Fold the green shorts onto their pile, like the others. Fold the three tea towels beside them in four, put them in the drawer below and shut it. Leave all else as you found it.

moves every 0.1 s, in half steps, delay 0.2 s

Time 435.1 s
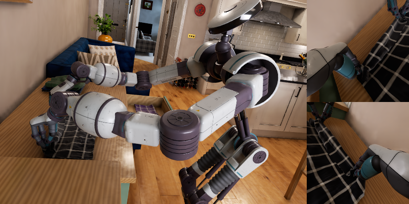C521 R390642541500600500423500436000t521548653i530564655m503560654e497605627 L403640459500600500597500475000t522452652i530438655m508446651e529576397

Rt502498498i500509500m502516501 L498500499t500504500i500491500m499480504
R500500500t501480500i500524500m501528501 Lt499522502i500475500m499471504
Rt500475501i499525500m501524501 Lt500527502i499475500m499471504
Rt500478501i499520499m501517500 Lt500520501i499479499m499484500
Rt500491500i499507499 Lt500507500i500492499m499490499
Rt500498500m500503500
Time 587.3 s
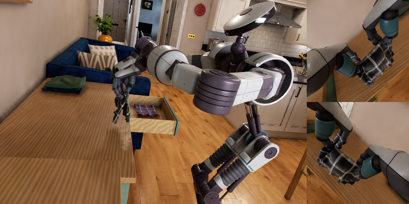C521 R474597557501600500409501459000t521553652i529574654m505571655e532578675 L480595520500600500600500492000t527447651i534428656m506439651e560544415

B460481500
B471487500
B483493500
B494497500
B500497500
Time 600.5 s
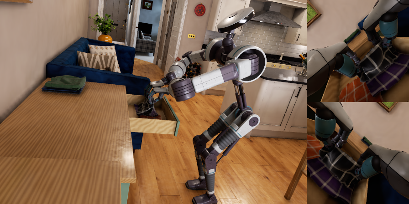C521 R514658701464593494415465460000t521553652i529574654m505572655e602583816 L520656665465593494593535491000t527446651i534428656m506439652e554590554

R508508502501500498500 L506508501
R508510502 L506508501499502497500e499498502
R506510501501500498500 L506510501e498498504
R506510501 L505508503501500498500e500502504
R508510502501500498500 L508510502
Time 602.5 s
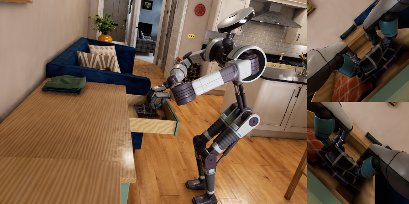C521 R522669702470595495413471460000t521553652i529574654m505572655e604585816 L528667666470595495595529491000t527446651i534428656m506439652e556595555

R506510501501500498500 L505510503
R506508501 L504508502501500498500
R505510503499500497500 L504510500501500498500
R506510501499500497500 L504510500
R506510501 L506510501501500498500
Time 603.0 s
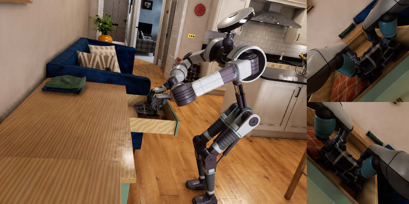C521 R523671702471596495413472460000t521553652i529574654m505572655e605586816 L529669667472596495596528491000t527446651i534428656m506439652e557597555

R504510500501500498500 L506510501
R504508500 L504508500
hold
hold
hold
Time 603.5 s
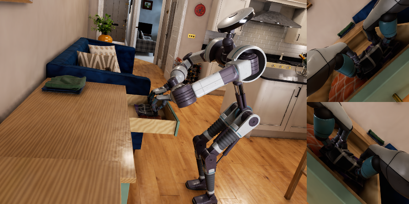C521 R524673703473596495412473460000t521553652i529574654m505572655e605587815 L530671667473596495596527491000t527446651i534428656m506439652e558599555

R502500501 L502500501
R504498502501500498500 L505498503499500497500
R508496502500500496500 L508496502500500496500
R508494502500500496500 L508494502e496492498
R510494503 L511496501502500496500
R510496503502498496500 L511496501500500496500
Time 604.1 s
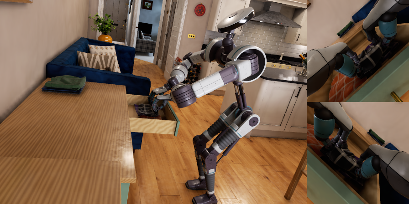C521 R526672703475597496412475460000t521553652i529574654m505572655e605585816 L532671667474597495596525491000t527446651i534428656m506439652e558598555

R510498503501498494500 L511496501501500494500
R510496503501500494500 L510496503
R511496501 L510498503500500496500
R511496501500500496500 L513498502501500494500
R511498501501500494500 L511496501501500494500
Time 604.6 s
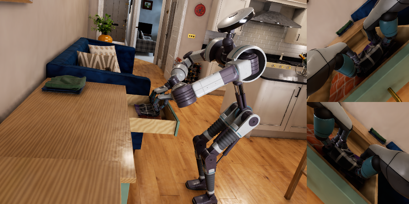C521 R529672704478598496411479460000t521553652i529574654m505572655e605583817 L535670667478598496597521491000t527446651i534428656m506439652e558598555

R510498503501500494500 L511498501501500494500
R511498501501500494500 L510498503501500494500
R508498502501500494500 L508498502501500494500e496494498
R506500501501500494500 L506498501
L504500502
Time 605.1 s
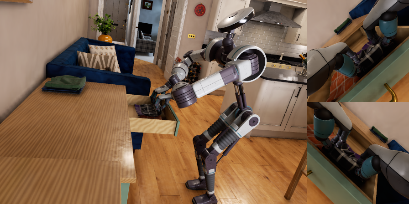C521 R531671704484599497410484459000t521553652i529574654m505572655e605581817 L538669668484599497598516491000t527446651i534428656m506439652e558598555

R502500501 L502500501501500498500
hold
hold
hold
Rt504531485i500482493m501487494 Lt499473487i495527488m500504497
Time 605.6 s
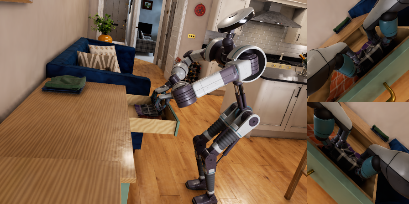C521 R532671704485599497410485459000t521553652i529574654m505572655e605581817 L538669668485599497599515491000t527446651i534428656m506439652e558598555

Rt502515493i500490496m501495496 Lt497488494i496515493m500496500
R498498499501500498500t501492500i500503500m501506499 L500500500501500498500t496510501i497498498m500484503
R498498499502500496500t500480501i500509501m501511500 L500500500501500494500t496521503i500490499m500483503
R498498499501500494500t500478501i500511501m500512500 L498500499502500492500t496523503i499488499m500480503
R498498499502500492500t499484501i500507501m500508500 L498498499502502492500t498515502m500490501
R498498499502500492500t500495500m500502500 L498498499502502492500t500505500i500497500
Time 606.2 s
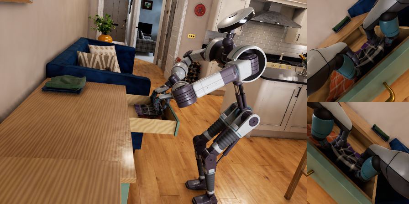C521 R532671704488599498409489459028t522534653i530583654m506583654e604581817 L538669668489599498599511491027t521466653i529418654m506418654e558598554

R499500497502500492500 L497498501501500494500
R496500498501500494500t500501500i500499500 L498500499501500494500m500501500
L498500499
R500498500501500498500 L498500499502500496500
R500498500501500498500
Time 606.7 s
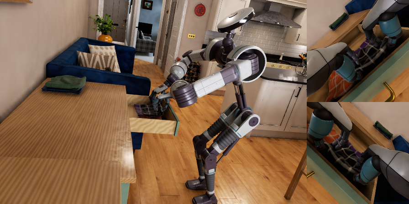C521 R532671704494600499409494459031t521532653i530583654m506583654e602581816 L538669668494600499599506491031t521468653i530417654m506417655e558597552

hold
hold
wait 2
R500492500 L500490500
R500480500 L500478500e492484503
R500466500499500497500 L498466499498500499500e488476501
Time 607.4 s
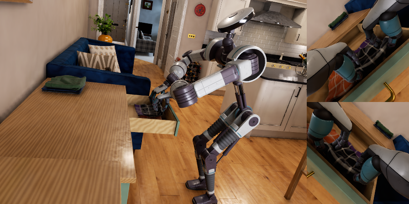C521 R532669704494600499409495459031t521532653i530583654m506583654e602581817 L538668668495600500599505491031t521468653i530417654m506417655e558596552

R498456499 L496456498e487474498
R496448500500500496500 L494446499499498497500e488472496
R494442499 L492440498500498496500e488468496
R486438497502500496500 L483436498e487462494
R478440495 L478442495500500496500e489462490
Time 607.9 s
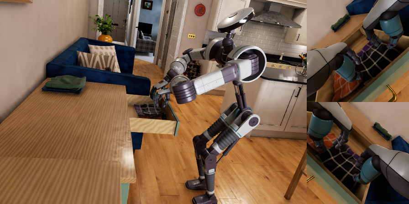C521 R531656704497600499409497459031t521532653i530583654m506583654e602575818 L537654668497600499600503492031t521468653i530417654m506417655e555589551

R470440496500500496500 L470442494e489458490
R467442495 L467442495500500496500e492460489
R462446495500500496500 L462446495e493464492
R461450494 L461450494502500496500e495464488
R457454492500500496500e469504486 L458456495502500496500e495466488
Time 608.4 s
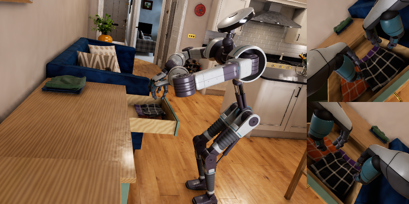C521 R523642702501600500409500459031t521532653i530583654m506583654e597572817 L528639666500600499600500492031t521468653i530417654m506417655e553579549

R455456491503500495500e463506484 L454456493501500494500e496466489
R449458490503500495500 L449460490501500494500e498468490
R446462491500500496500 L446462491e498470490
R448468492500500496500 L449468490502500496500
R454474493 L454472493502500496500
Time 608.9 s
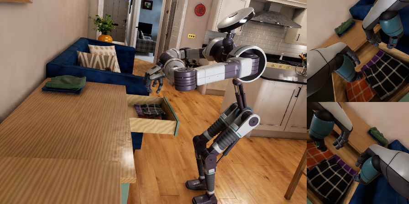C521 R511632700505600501409504459031t521532653i530583654m506583654e588574813 L517630664504600500600496492031t521468653i530417654m506417655e552570546

R465480494501500498500 L463482493
R475486496501500498500 L475488496501500498500
R486494497 L487494498
L496498500
hold
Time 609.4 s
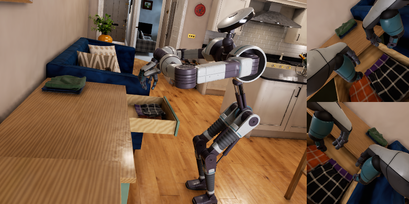C521 R503627699507600501409507459031t521532653i530583654m506583654e582577809 L509625663507600501599493491031t521468653i530417654m506417655e552568545

hold
L513506502498500504500t500503500i500496500m500496500
L527512505499500506500e500504500
L544520506501500512500t500503500e503514499
L556526508501500516500e504524500
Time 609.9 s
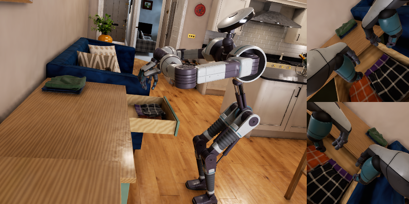C521 R503627699507600501409507459031t521532653i530583654m506583654e582577809 L511626663505600501600496492035t521470653i530414654m506414655e552569546

L572534509500500518500e505534507
R500498500 L581536512499500520500e502536514
L586538512499498520500e501544521
L586534512500498522500e500550527
L589530511501500525500e499550533
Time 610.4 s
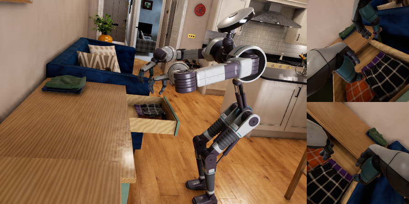C521 R503627699507600501409507459031t521532653i530583654m506583654e582577809 L529635666488599501599512492038t521471653i530413654m506413655e553577548

L596530510501500525500e496554543
L600528510501500525500e494558555
L597524511501500525500e494560564
L572518509499500520500e496546556
L544512506498500513500e505540534
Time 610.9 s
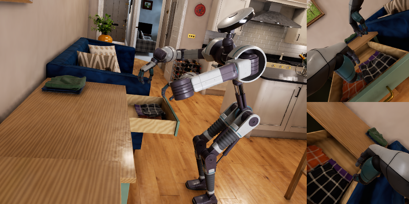C521 R503627699507600501409507459031t521532653i530583654m506583654e582577809 L553641668465594503593535493038t521471653i530413654m506413655e552592559

L528510503498500508500e526558511
L528510503501500507500e556596490
L527510500501500507500e587624479
L527510500501498507500e583608481
L531512500501498512500e571584493
